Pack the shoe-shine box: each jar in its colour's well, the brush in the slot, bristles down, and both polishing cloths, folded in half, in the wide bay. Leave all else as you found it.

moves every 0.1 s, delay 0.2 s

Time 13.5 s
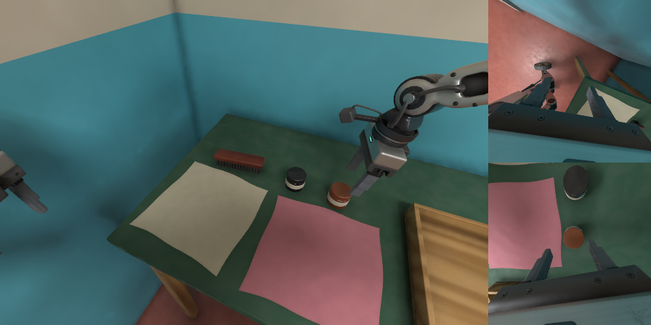C544 R562598334483598505527500596069e601502281 L408583295500600500527499596069e370532233

hold
hold
hold
R500500500
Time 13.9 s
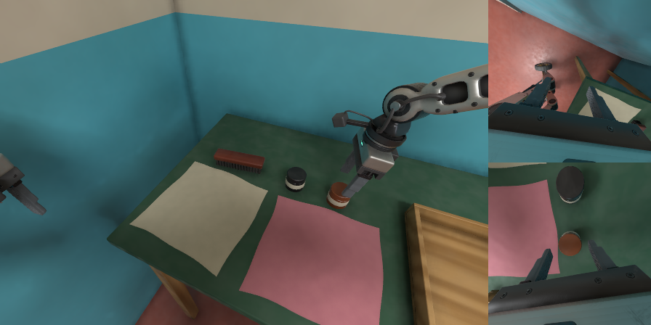C544 R561601336483598505527500596069e600504283 L408583295500600500527500596069e370532233

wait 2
R500507500
R500515500
R499520500
R499521500
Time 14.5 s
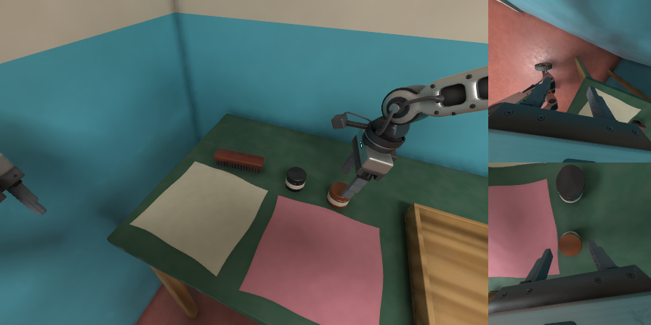C544 R561604336483598505527500596069e599505284 L408583295500600500527500596069e370532233

R499519499
R499515499
R500508500
hold
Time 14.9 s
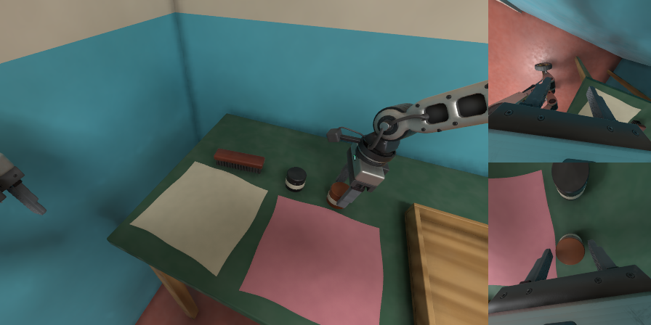C544 R561612335483598505527500596069e598509287 L408583295500600500527500596069e370532233

hold
hold
R499500500500500500473
hold
R500500500
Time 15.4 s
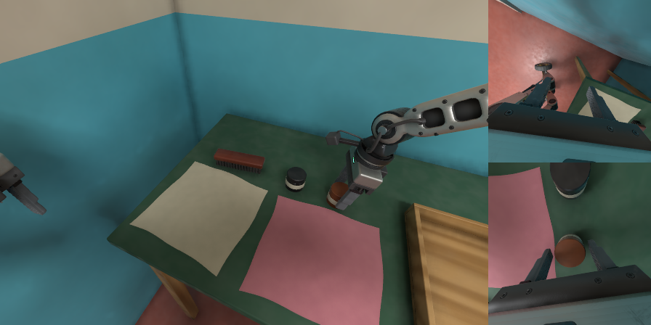C544 R561612336483598505527500596069e598510287 L408583295500600500527500596069e370532233

hold
R500494500
R500483500
R500468500
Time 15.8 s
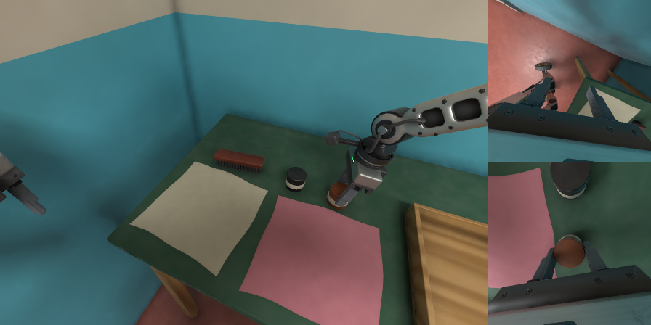C544 R561612335483599504527500596051e598509287 L408583295500600500527500596069e370532233

R501456499
R505453493
R513458482
R522471470
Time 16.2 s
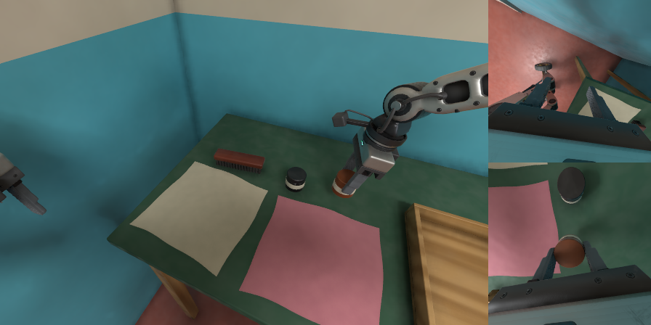C544 R562595334483598505527500596051e601500280 L408583295500600500527500596069e370532233

R528486462
R531496457
R532500456
R531501458
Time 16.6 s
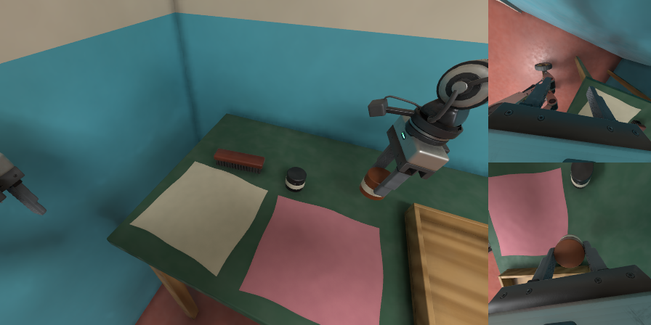C544 R572587319483598505527500596051e613496262 L408583295500600500527500596069e370532233

R528501461
R526501464e517513454
R526501465e504495460
R527501464e495481463
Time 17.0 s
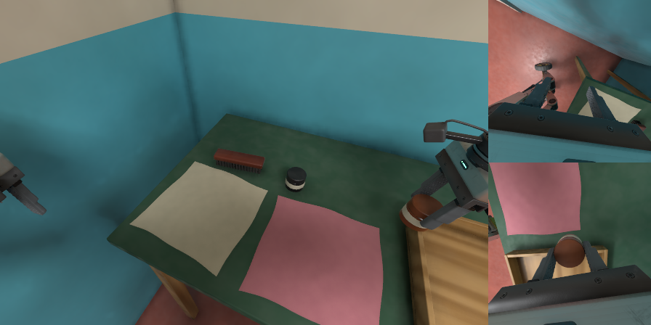C544 R584587302483598505527500596051e623502241 L408583295500600500527500596069e370532233

R531500462e490477462
R534500460
R536500460
R537500460
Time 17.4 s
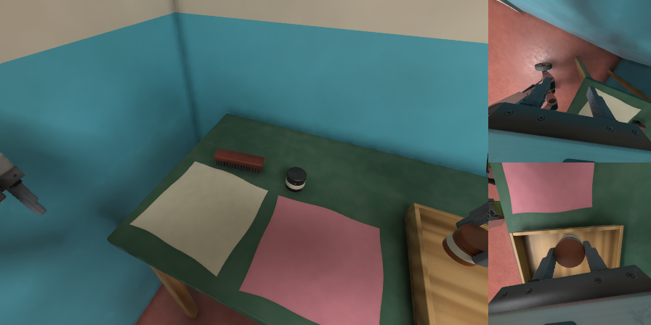C544 R597587286483598505527500596051e620494224 L408583295500600500527500596069e370532233

R538500460
R539500461
R540500462
R540500463
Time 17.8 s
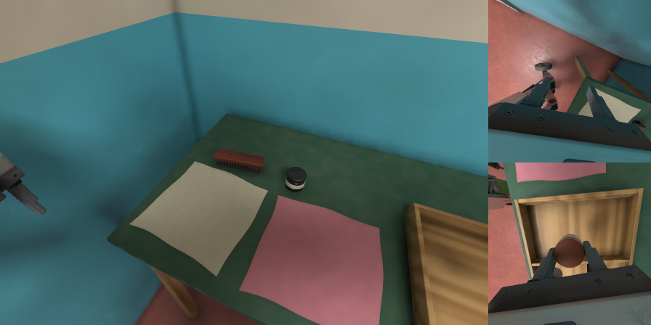C544 R613587269483598505527500596051e614490210 L408583295500600500527500596069e370532233

R541500464
R541500465
R541500465
R541499465
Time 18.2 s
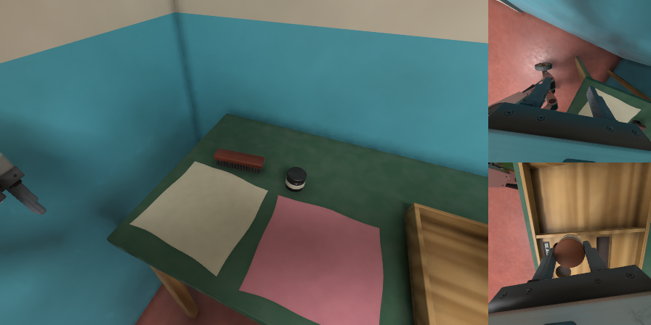C544 R630588254483598505527500596051e611491200 L408583295500600500527500596069e370532233

R538504468
R533511473e506508501
R523521481
R512529490
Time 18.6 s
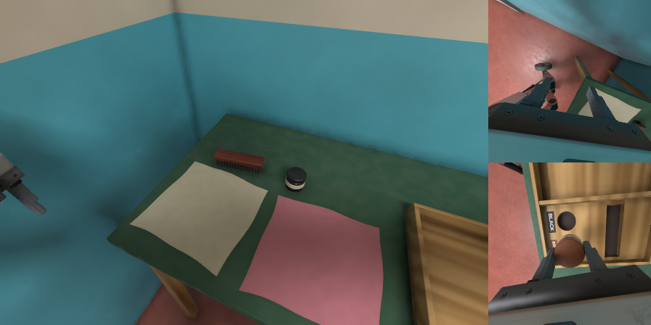C544 R646590240483598505527500596051e611495197 L408583295500600500527500596069e370532234

R504530497
R501526499
R500517500
R500507501
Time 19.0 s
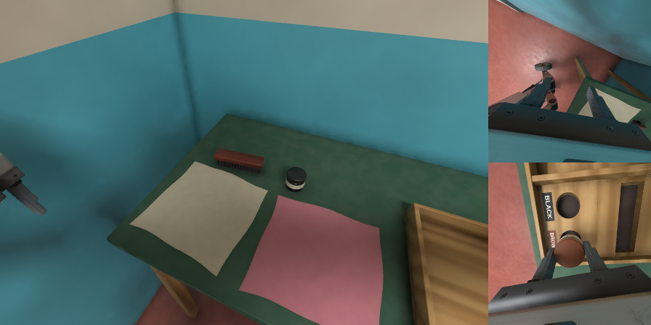C544 R649602237483598505527500596051e616501199 L408583295500600500527500596069e370532233

hold
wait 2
R499500500
R498501500
R497503501
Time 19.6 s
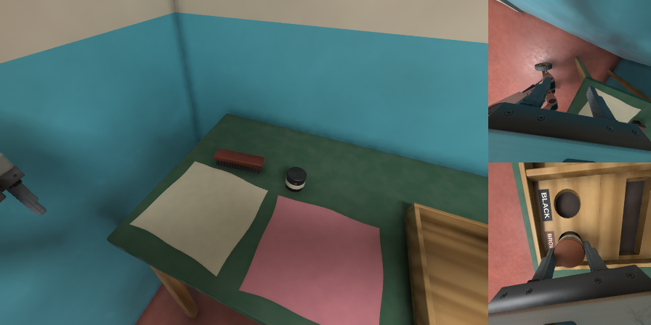C544 R649604237483598505527500596051e617502200 L408583295500600500527500596069e370532233

R498504501
R499505501
R500505500
R500506500
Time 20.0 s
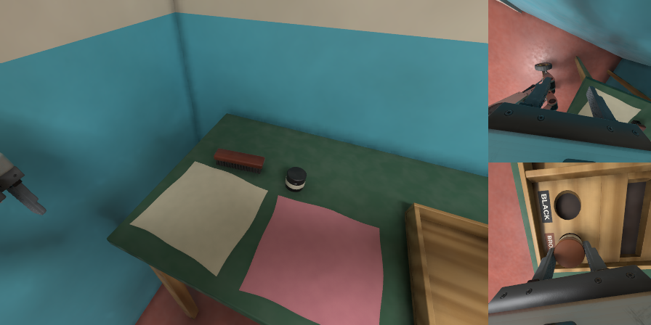C544 R648605238483598505527500596051e617502200 L408583295500600500527500596069e370532233

R500505500
R500505500
R500505500
R500506500
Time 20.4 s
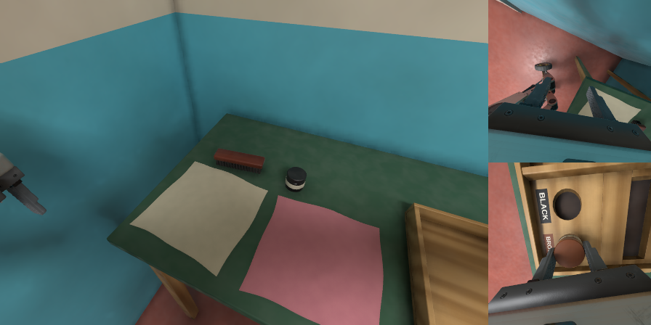C544 R648608238483598505527500596051e618504201 L408583295500600500527500596069e370532233

R500505500
R500504500
R500503500
R500501500
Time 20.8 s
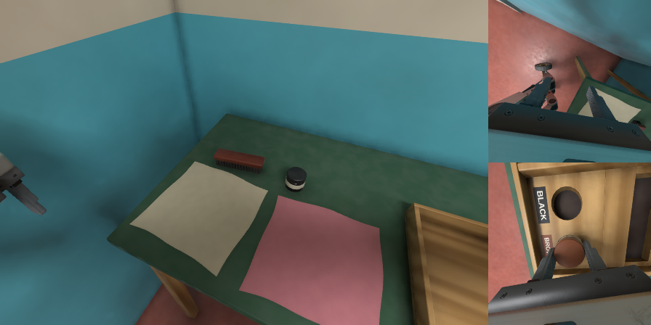C544 R648610238483598505527500596051e619505202 L408583295500600500527500596069e370532233

hold
hold
R500501500500500500518
hold
hold
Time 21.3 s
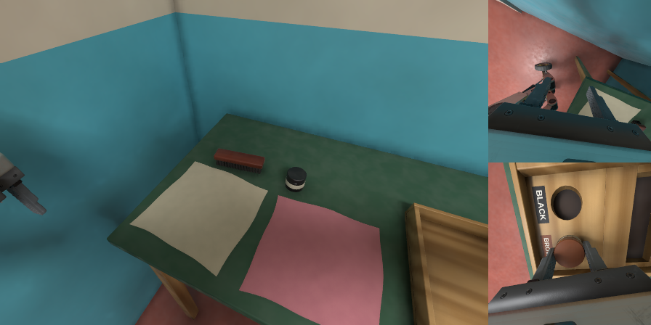C544 R648610238483598505527500596051e619505202 L408583295500600500527500596069e370532233

hold
hold
Re499505493
Re498511486
Re497514483
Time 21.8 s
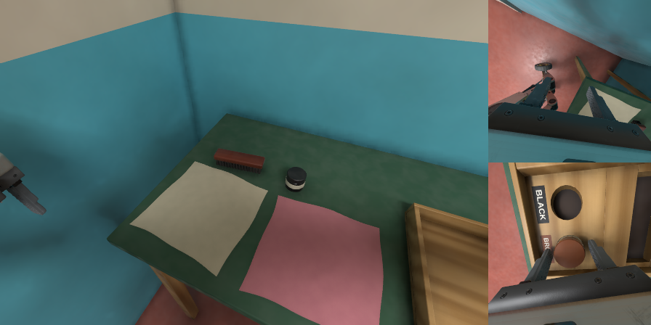C544 R648611238483598505527500596069e619506201 L408583295500600500527500596069e370532233

R500500499e497515484
Re496516484
Re496516485
Re496519485
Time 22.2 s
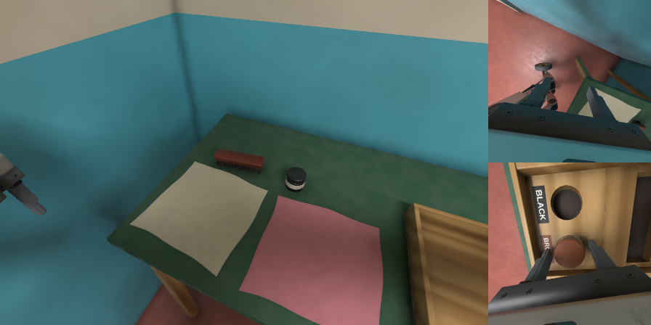C544 R648611238483598505527500596069e618512194 L408583295500600500527500596069e370532233

Re496519486
R500495500e495514488
R500483500e494502491
R497472502e493491493
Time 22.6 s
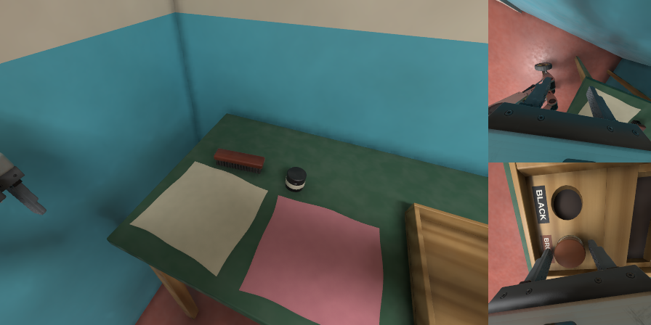C544 R648611238483598505527500596069e616520188 L408583295500600500527500596069e370532233

R492464507500500499500e492487493
R483467517500500498500
R472482528499500498500
R464496536
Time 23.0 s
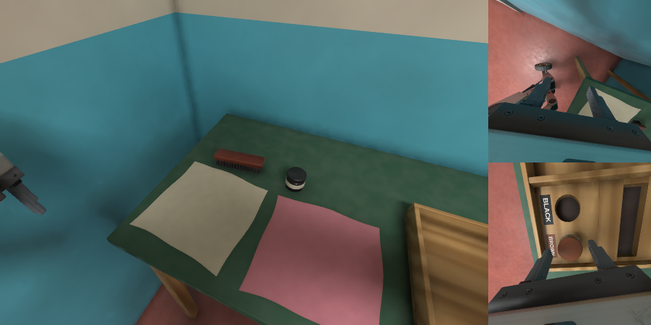C544 R646598240485599505527500596069e613515185 L408583295500600500527500596069e370532233

R461501539500500499500
R461501538500500499500
R461501538500500499500e514505520
R461501538500500499500e516509524
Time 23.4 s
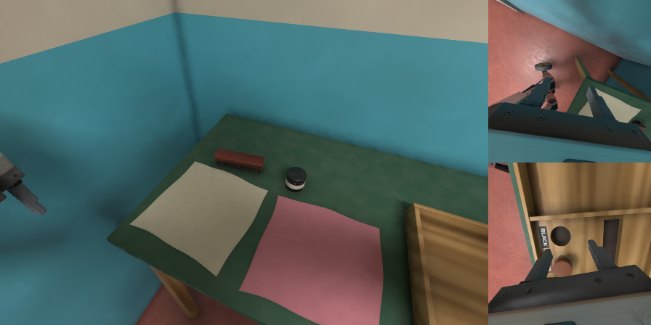C544 R631595255487599504527500596069e616513191 L408583295500600500527500596069e370532233

R461500538500500498500e517511529
R461500538
R461500538500500499500
R461501538500501499500
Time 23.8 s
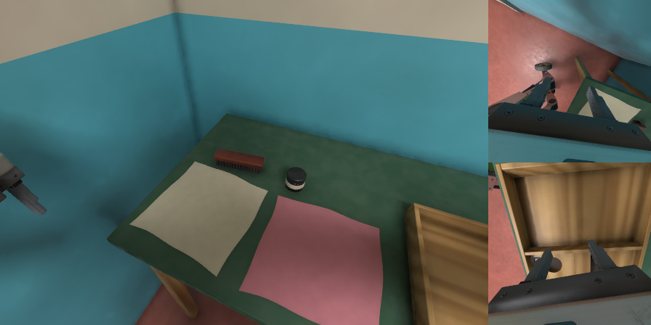C544 R614596271490599503527500596069e624518204 L408583295500600500527500596069e370532233

R461501538500501499500
R461500538500500499500
R462500538499500498500
R462500538
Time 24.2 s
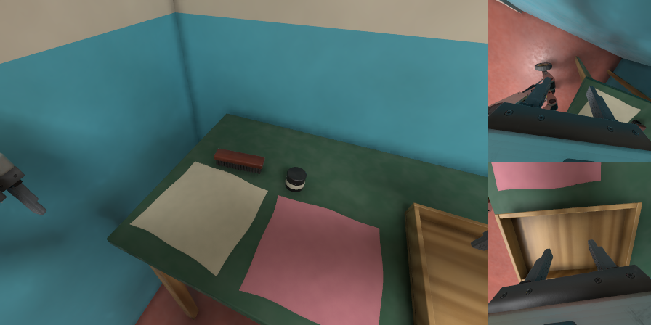C544 R598596288491600503527500596069e630527224 L408583295500600500527500596069e370532233

R461500538500500499500
R461500538500500498500
R461500538e481520558
R461501538500500499500
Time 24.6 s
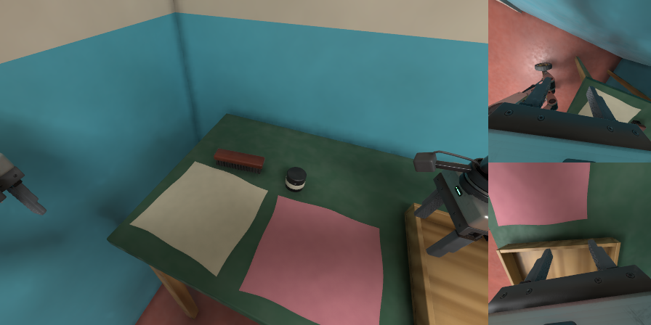C544 R581596304494600502527500596069e627539249 L408583295500600500527500596069e370532233

R461501538500500499500
R461501538500500498500e469509549
R461500538e466504546
R461500538500500498500
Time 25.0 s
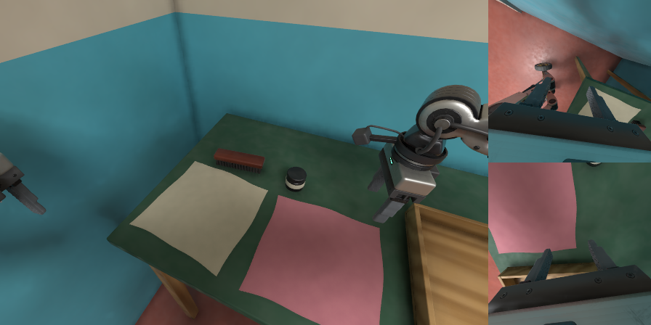C544 R565596321496600501527500596069e616545272 L408583295500600500527500596069e370531233

R461500538
R462501537
R463504535500499499500
R469508530
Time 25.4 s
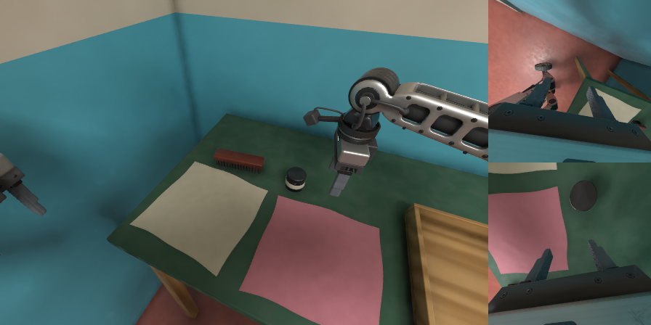C544 R548596337499600500528500596069e599546289 L408583295500600500527500596069e370532233

R478513521501500499500
R488513512
R496508505
hold
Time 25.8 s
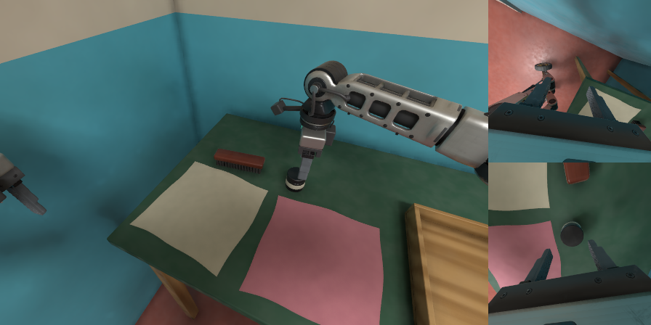C544 R536600348500600500527500596069e586547296 L408583295500600500527500596069e370532233

R500500500
hold
hold
R500507500
R501515500
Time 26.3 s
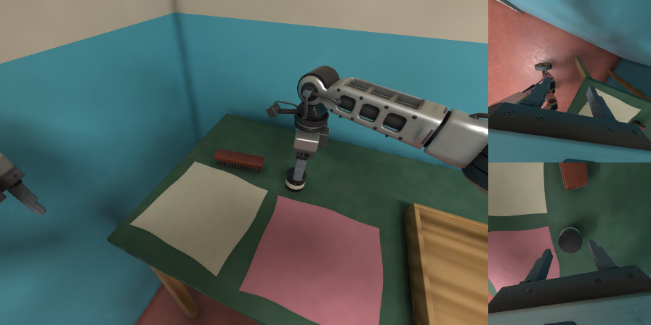C544 R536601349500600500527500596069e585547297 L408583295500600500527500596069e370532233

R500521500
R500522501
R500520501
R500516501
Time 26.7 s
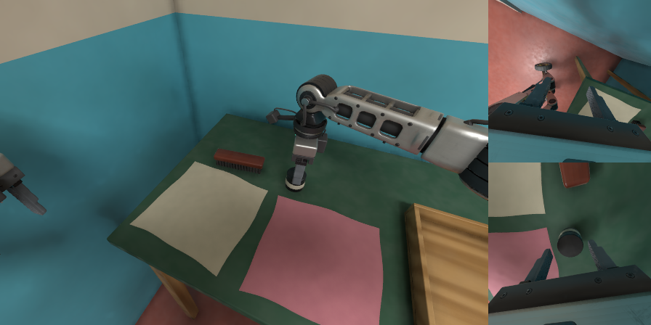C544 R536608349500600500527500596069e584551296 L408583295500600500527500596069e370532233

R500509500
hold
hold
hold
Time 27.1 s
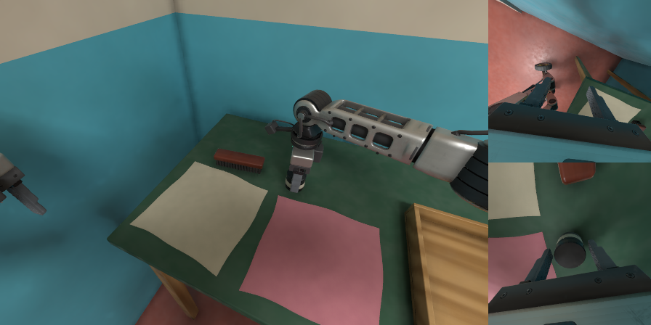C544 R536613350500600500527500596069e584553296 L408583295500600500527500596069e370532233

hold
R500500500500500500473
hold
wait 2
R500494500
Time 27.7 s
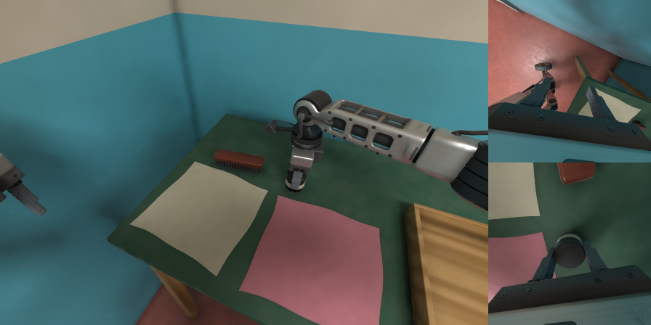C544 R536613350500600500527500596051e584553296 L408583295500600500527500596069e370532233

R500483500
R501468499
R503457497
R510457490
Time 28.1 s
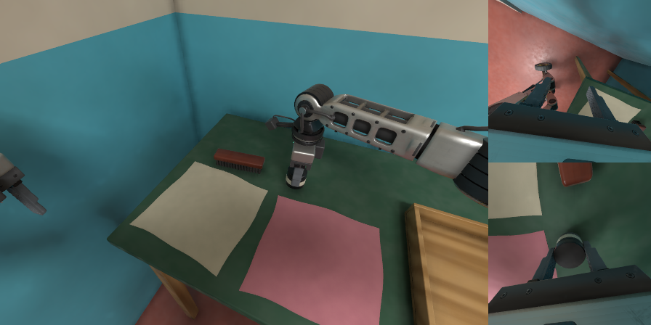C544 R536606349500600500527500596051e585550296 L408583295500600500527500596069e370532233

R520466478
R530480468
R535491463
R536499460
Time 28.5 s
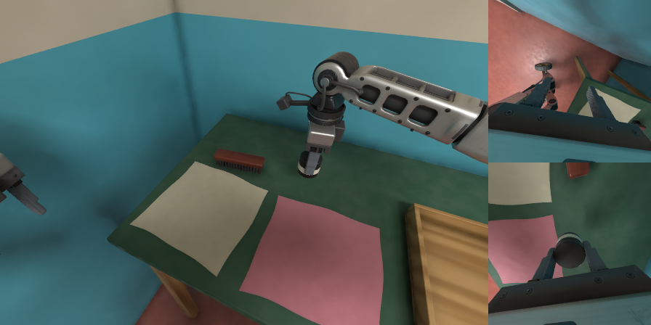C544 R544592341500600501527499596051e596544291 L408583295500600500527500596069e370532233

R537501460
R537501460
R537501460
R536501460
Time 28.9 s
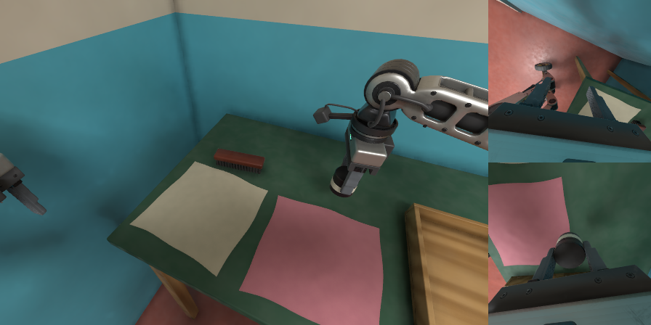C544 R559591324500600501527499596051e613543276 L408583295500600500527500596069e370532233

R536500461
R536500461
R537500461
R537500460
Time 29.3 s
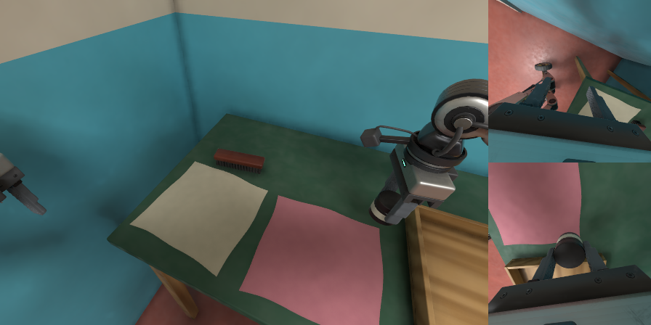C544 R575591307500600501527499596051e625539255 L408583295500600500527500596069e370532233

R536500460
R536500461
R537500461
R537500461e493477440
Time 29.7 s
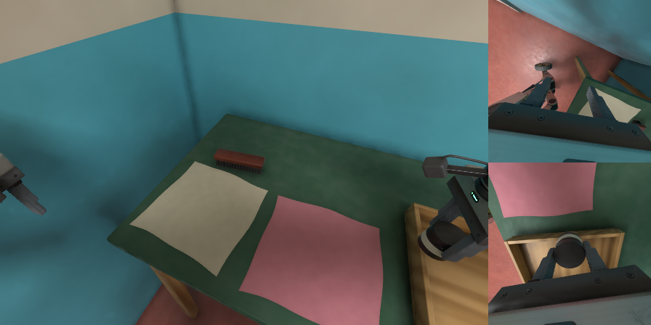C544 R590592290500600501527499596051e630530230 L408583295500600500527500596069e370532233

R537499461
R536499461
R537500460
R537500460
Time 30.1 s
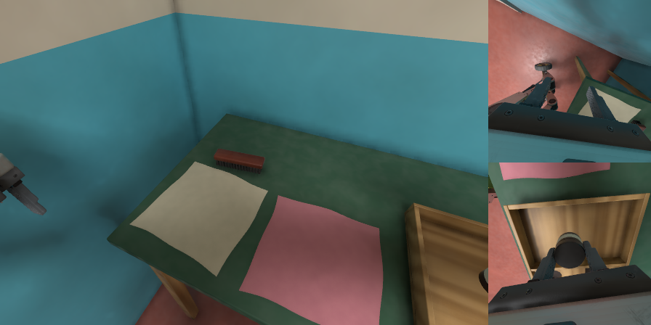C544 R606592273500600501527499596051e625520205 L408583295500600500527500596069e370532233

R537500461e476490461
R536501462
R535503463
R529510469
